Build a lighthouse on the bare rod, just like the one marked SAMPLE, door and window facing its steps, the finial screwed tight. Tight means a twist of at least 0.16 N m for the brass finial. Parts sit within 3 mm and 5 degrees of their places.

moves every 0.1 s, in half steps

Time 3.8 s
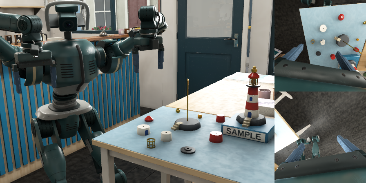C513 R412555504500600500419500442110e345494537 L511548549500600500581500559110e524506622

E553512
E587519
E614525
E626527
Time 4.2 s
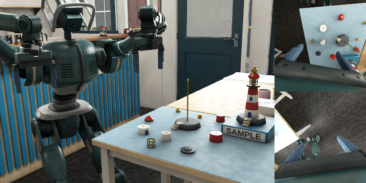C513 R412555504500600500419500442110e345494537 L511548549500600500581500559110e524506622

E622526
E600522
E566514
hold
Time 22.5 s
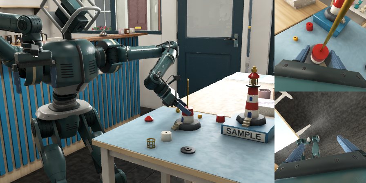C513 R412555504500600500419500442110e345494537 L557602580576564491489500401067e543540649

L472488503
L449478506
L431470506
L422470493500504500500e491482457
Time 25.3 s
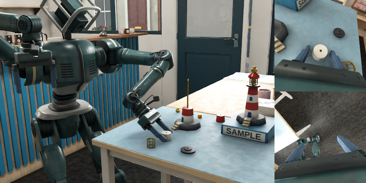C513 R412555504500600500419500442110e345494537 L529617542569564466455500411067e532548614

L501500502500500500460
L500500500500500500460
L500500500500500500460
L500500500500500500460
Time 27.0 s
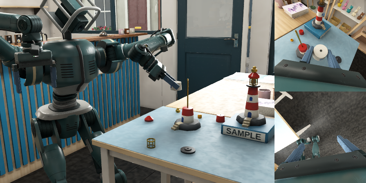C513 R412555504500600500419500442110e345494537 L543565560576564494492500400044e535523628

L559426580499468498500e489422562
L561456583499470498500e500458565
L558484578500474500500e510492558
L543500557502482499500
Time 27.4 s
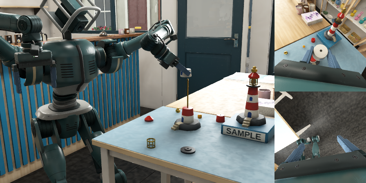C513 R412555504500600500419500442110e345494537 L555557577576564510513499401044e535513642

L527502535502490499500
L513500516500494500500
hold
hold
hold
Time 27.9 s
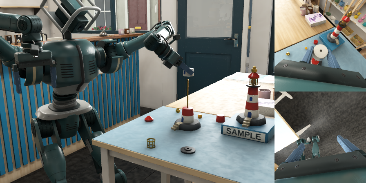C513 R412555504500600500419500442110e345494537 L558558581575564513517500401044e536514645

L497506499
L497512499
L497516499
L500518500
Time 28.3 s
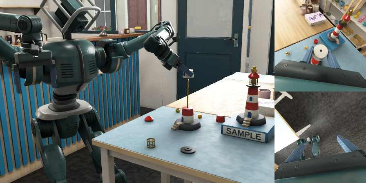C513 R412555504500600500419500442110e345494537 L557560580575564513517500401044e536515645

L500520500
L500524500
L500538500
L500556500500502500500
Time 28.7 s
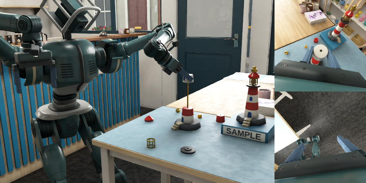C513 R412555504500600500419500442110e345494537 L557566580575564513517500401044e537518644

L500574500
L500584500500502500500e507530483
L500586500e505530479
L500578500500502500500e504528482
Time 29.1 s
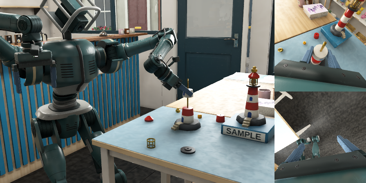C513 R412555504500600500419500442110e345494537 L557584580576564512516500401044e539524641

L500560500
L500542500
L500526500
L500514500
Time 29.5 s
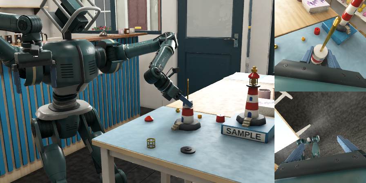C513 R412555504500600500419500442110e345494537 L557594580576564511515500401044e539529638

L500506500
hold
hold
L500500500500500500517
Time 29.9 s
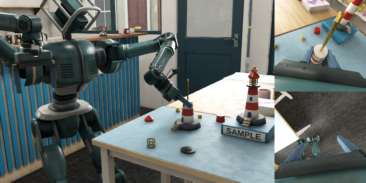C513 R412555504500600500419500442110e345494537 L557595580576564511515500401046e539529638

hold
hold
hold
L490500498
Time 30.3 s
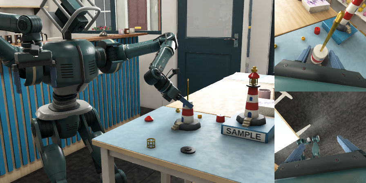C513 R412555504500600500419500442110e345494537 L557595580576564512515500401061e539529638

L476496497
L452492494
L425488489
L422466489
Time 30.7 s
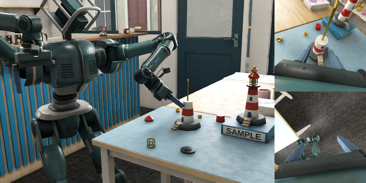C513 R412555504500600500419500442110e345494537 L545592578576564511515500401061e538528633

L439432491e482458478
L463402494e474426498
L487384497e471412517
L513382504501502502500e476420544
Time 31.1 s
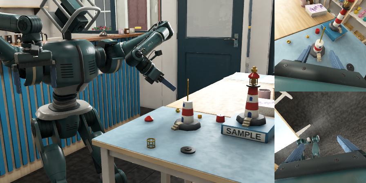C513 R412555504500600500419500442110e345494537 L538570577576564511514500401061e533514632

L540390513499504503500e491448565
L568412519500508504500e506478580
L594438525501512506500
L610464529499514507500
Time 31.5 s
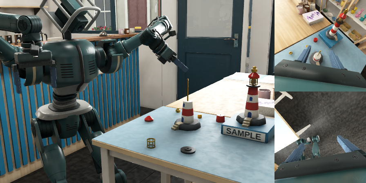C513 R412555504500600500419500442110e345494537 L555553582573568505507500400061e533508649

L616484532499516507500
L618498531499516507500
L618510531499516507500
L610532531501514506500
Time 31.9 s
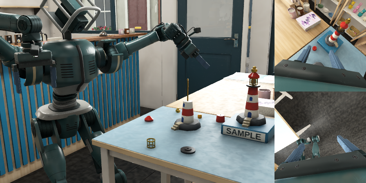C513 R412555504500600500419500442110e345494537 L581553590569572497496500400061e537517665

L602556528500514504500
L581582521499512503500
L552604514501506502500
L528620506501504502500
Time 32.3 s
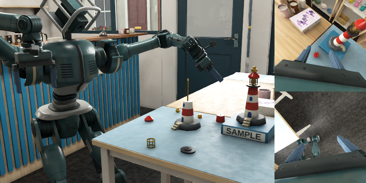C513 R412555504500600500419500442110e345494537 L596572594567574493489500401061e539527670

L510626502
L500624500
L497616499e510548488
L497596499e508544489
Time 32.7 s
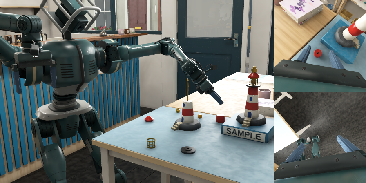C513 R412555504500600500419500442110e345494537 L597599594566574492488500401061e541537668

L500566500
L499534498
L497514499
hold
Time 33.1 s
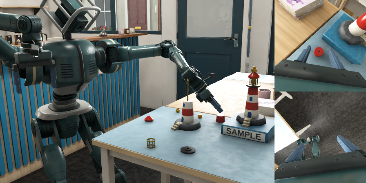C513 R412555504500600500419500442110e345494537 L597606594567574492488500401061e542540667

hold
L506512499
L513526500
L513540500
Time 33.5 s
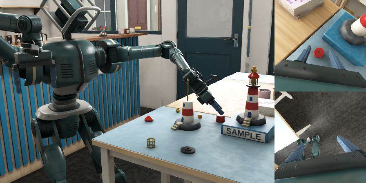C513 R412555504500600500419500442110e345494537 L599609594566574492488500401061e542541665

L506544499
L502538499
L502530499
L500516500
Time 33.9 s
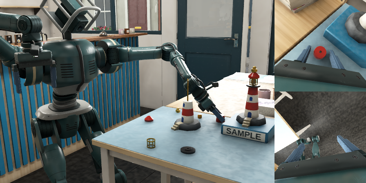C513 R412555504500600500419500442110e345494537 L599617594567574492488500401061e543544663

hold
L500500500
hold
L500500500500500500460
L500500500500500500460
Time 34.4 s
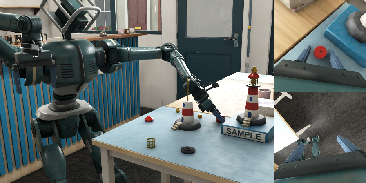C513 R412555504500600500419500442110e345494537 L599617594567574492488500401061e543544662

L500500500500500500460
L500500500500500500460
L500500500500500500460
hold
L500498500
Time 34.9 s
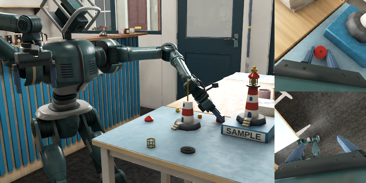C513 R412555504500600500419500442110e345494537 L599617594567574492488500401039e543544662

L500484500500498500500
L497466499
L495438498500494500500
L489410497500490500500
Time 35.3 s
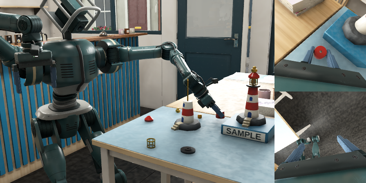C513 R412555504500600500419500442110e345494537 L599610594567574494491500400039e542542664

L478392493500486500500e497466506
L469386492500484500500e495456496
L458386488500482500500
L450388486502482499500
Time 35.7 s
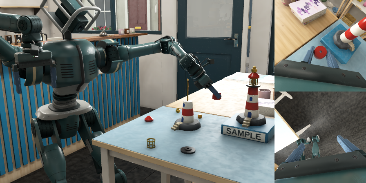C513 R412555504500600500419500442110e345494537 L592585592567574501502499400039e542534664

L443390482502480499500
L438396480500478500500
L425408476500478500500
L414428473500478500500e486452442
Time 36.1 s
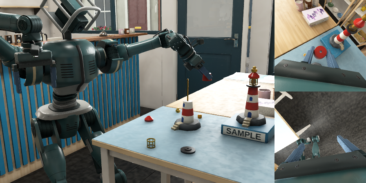C513 R412555504500600500419500442110e345494537 L578563588566574511517499401039e540525656

L407456469500478500500e484456439
L408482471502482499500e480456440
L430498478502488499500e479458455
L458502488501492502500e482466473
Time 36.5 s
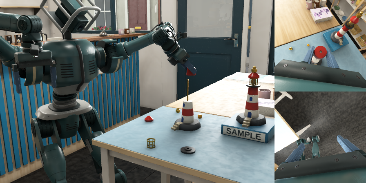C513 R412555504500600500419500442110e345494537 L559557582565574520530500404039e536515644

L481502494e489482488
hold
hold
hold
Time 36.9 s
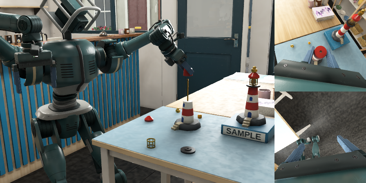C513 R412555504500600500419500442110e345494537 L557557581564574521531500405039e535513643

L500506500
L500514500
L500518500
L500518500
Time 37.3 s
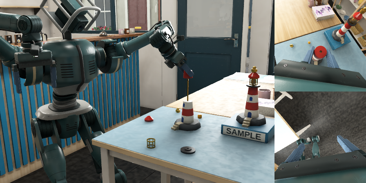C513 R412555504500600500419500442110e345494537 L557560581564574521531500405039e535514643

L500520500
L500526500
L500544500
L500562500
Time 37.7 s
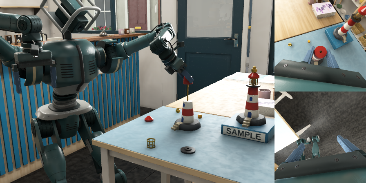C513 R412555504500600500419500442110e345494537 L557567581564574521531500405039e536517642

L500576500
L500578500e507526487
L498564501e503518489
L497542499
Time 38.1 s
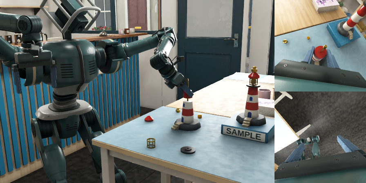C513 R412555504500600500419500442110e345494537 L557584581564574521531500405039e538522640

L500526500
L500516500
L500508500
hold
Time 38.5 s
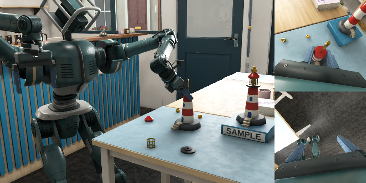C513 R412555504500600500419500442110e345494537 L557587581564574521531500405039e538524639

hold
L500500500500500500534
hold
hold
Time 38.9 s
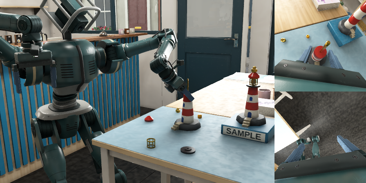C513 R412555504500600500419500442110e345494537 L557587581564574521531500405059e538524639

hold
hold
hold
L497498499
L484496495
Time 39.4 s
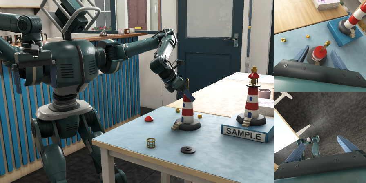C513 R412555504500600500419500442110e345494537 L557587581564574521531500405073e538524639

L468494490
L442492480500498500500
L423490468497494504500
L435500448492480515500
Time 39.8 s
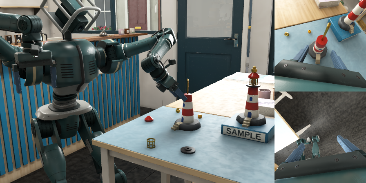C513 R412555504500600500419500442110e345494537 L545585576563575521533499406073e536523632

L460512431488466529500e479510439
L485522422483456536500
L498524422476452537500
L504526421471450535500
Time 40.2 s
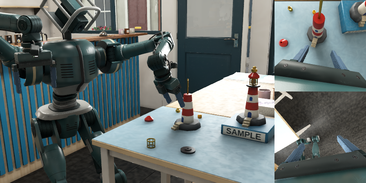C513 R412555504500600500419500442110e345494537 L540589560534590526561500420073e532528619

L506526420467450533500
L507526418466450529500
L509526417462452526500
L510524418459452521500
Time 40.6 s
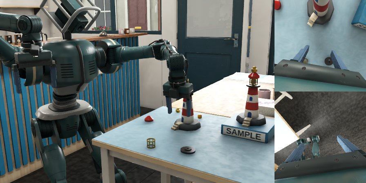C513 R412555504500600500419500442110e345494537 L541594542505600508586500449073e530537612

L510524418457450518500e498524492
L509524417455450514500
L511524418455450510500
L514532423458454506500
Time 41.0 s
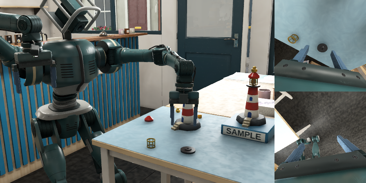C513 R412555504500600500419500442110e345494537 L543600524497597476599500485073e529543610

L512538433463460503500
L507538456475474499500
L503532480486488498500
L503520494
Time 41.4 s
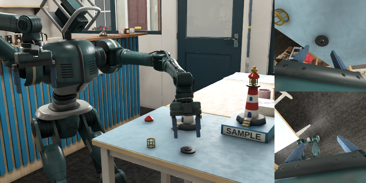C513 R412555504500600500419500442110e345494537 L544607514502591458600500505073e529549610

hold
hold
hold
L501510497
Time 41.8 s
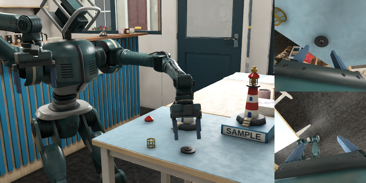C513 R412555504500600500419500442110e345494537 L545608513503591458600500506073e529550610

L503524492
L500534491
L500538496
L502534499
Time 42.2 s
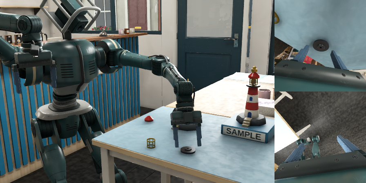C513 R412555504500600500419500442110e345494537 L545616512503591458600500506073e527554607

L500526500e495504496
L499514498e496500497
hold
hold
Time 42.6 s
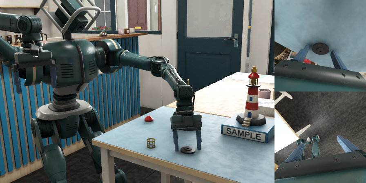C513 R412555504500600500419500442110e345494537 L545619512503591458600500505073e526555607

hold
L500500500500500500460
L500500500500500500460
L500500500500500500460
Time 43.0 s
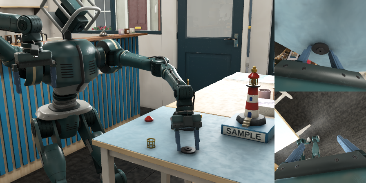C513 R412555504500600500419500442110e345494537 L545619512503591458600500505054e526555607

L500500500500500500460
L500500500500500500490
L500500500500500500490
L500498500500500500490
L500484500
L501466502
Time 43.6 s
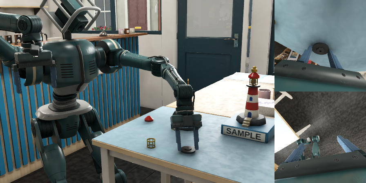C513 R412555504500600500419500442110e345494537 L545617512503591458600500505053e526554607

L501436511
L502412521
L507398539e532440549
L509396556
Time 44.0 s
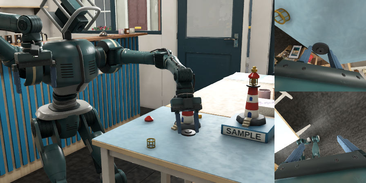C513 R412555504500600500419500442110e345494537 L546600517503590457600499506053e532544614

L513400572
L514408583
L515416589
L516418591e520464586
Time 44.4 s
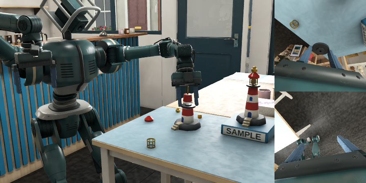C513 R412555504500600500419500442110e345494537 L548579534503590457600499506053e539535632

L515420594e514468587
L516424595e508474586
L517434602e506488589
L518450608e503502593
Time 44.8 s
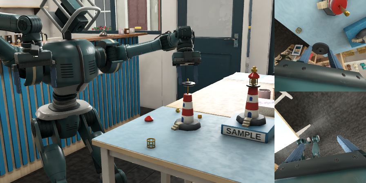C513 R412555504500600500419500442110e345494537 L551563556503590457600499506053e541529652

L518472608e499512593
L518490599e495518586
L514502574
L508504546
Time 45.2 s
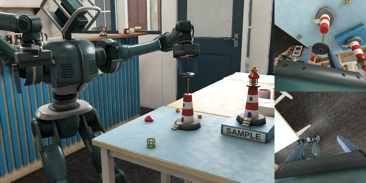C513 R412554504500600500419500442110e345494537 L555559576503590457600500506053e540533670

L504504521
hold
hold
L500500500
hold
